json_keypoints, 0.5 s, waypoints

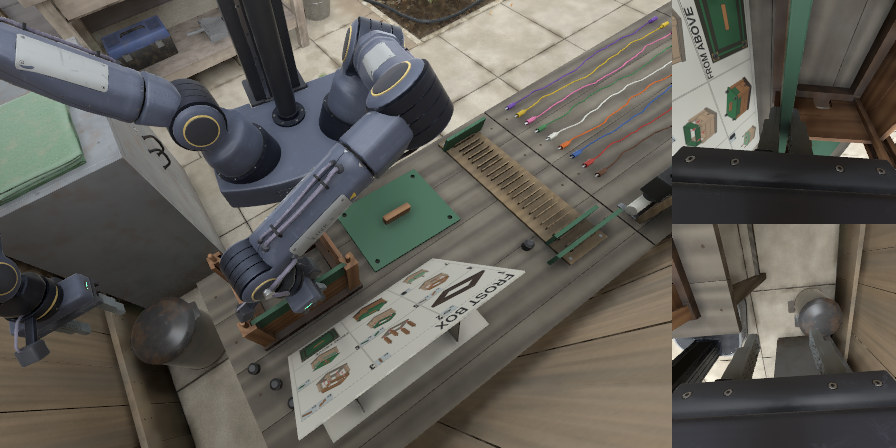R 340 -500 200, 0 0 -100, 17 -99 0, 56. L 433 -102 150, -6 33 -94, -99 -17 0, 8. Base. Camera 646 -93 777, -46 11 -88, 39 92 -9
{"right": {"points": [340.4, -500.3, 320.3, 333.9, -462.7, 200.4, 346.9, -537.9, 200.3]}, "left": {"points": [440.1, -142.4, 262.7, 418.8, -104.8, 149.9, 446.8, -100.0, 149.7]}, "base": [0.0, 0.0, 0.000]}

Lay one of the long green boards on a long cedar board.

{"right": {"points": [340.5, -500.2, 320.3, 334.0, -462.7, 200.3, 347.0, -537.9, 200.4]}, "left": {"points": [440.4, -142.1, 266.2, 411.6, -106.0, 153.3, 454.5, -98.7, 153.1]}, "base": [-0.2, 0.0, 0.000]}
